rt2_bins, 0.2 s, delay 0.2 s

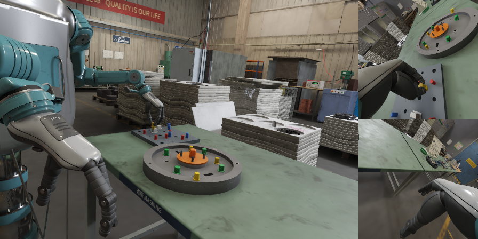R 473 -206 137, 0 0 -100, 100 0 0, 96, tips 15 -12 123, 21 106 124, 4 106 125. L 254 505 93, 0 0 -100, -100 -8 0, 6, tips 15 -35 124, 24 -56 126, 7 -57 125. Base. Camera 693 -434 342, -31 93 -21, 94 34 9

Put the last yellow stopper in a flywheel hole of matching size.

0 128 128 128 128 128 128 0 128 128 128 128 128 128 128 128 128 149 98 128 128 128 102 255 128 126 127 128 128 128 128 128 128 128 128 128
